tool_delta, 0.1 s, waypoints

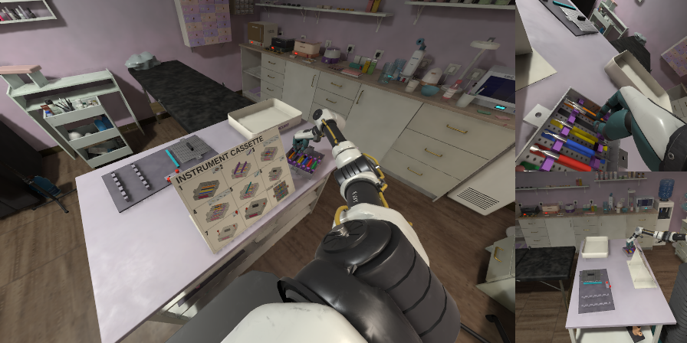R 213 558 679, -4 100 3, -80 -5 60, 0, tips 15 36 124, 16 56 126, 7 45 65, -10 41 57, -22 41 52. Base. Head -40 45. Camera 624, 1 73 69, 100 -1 0

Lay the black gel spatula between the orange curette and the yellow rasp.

R500499520t500506498i501494498m500500500r500500501l501499501 B500500500 E501500
